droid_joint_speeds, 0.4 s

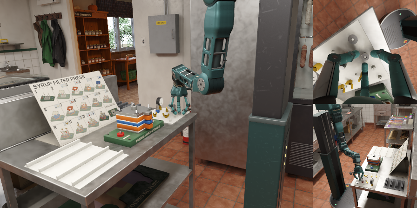R joints 34 3 98 -17 -64 -153, 379 -236 22, 0 0 -100, -52 85 0, 33, tips 0 -24 152, 22 13 152, -21 12 152. Torso joints 831. Base. Camera -231 902 435, 53 -80 -27, -84 -54 -4

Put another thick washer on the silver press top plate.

[0.00, 0.00, -0.02, 0.00, 0.02, 0.00, 0.81, 0.000, 0.010, 0.000, -0.011, -0.006, 0.001, 0.009, -0.005, 0.000, 0.000, 0.000, 0.000, 0.000]
